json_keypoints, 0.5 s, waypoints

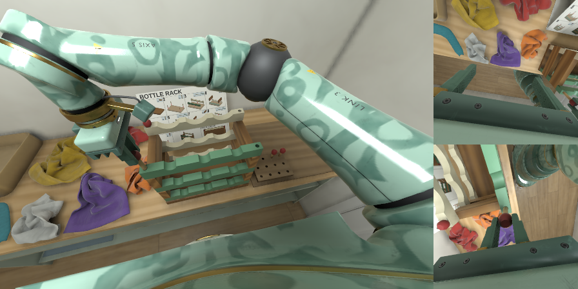R 332 144 360, -1 -2 -100, -100 -1 1, 24. L 450 458 470, 0 0 -100, 0 -100 0, 110. Base. Camera 109 -14 647, 59 -12 -80, -20 -98 0
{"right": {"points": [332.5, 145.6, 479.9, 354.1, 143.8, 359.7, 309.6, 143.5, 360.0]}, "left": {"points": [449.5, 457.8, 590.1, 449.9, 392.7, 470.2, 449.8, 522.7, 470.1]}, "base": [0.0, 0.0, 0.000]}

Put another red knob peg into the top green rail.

{"right": {"points": [333.4, 144.2, 447.8, 342.9, 143.3, 327.8, 322.9, 143.2, 327.9]}, "left": {"points": [449.5, 457.7, 590.1, 450.0, 392.6, 470.2, 449.9, 522.6, 470.1]}}
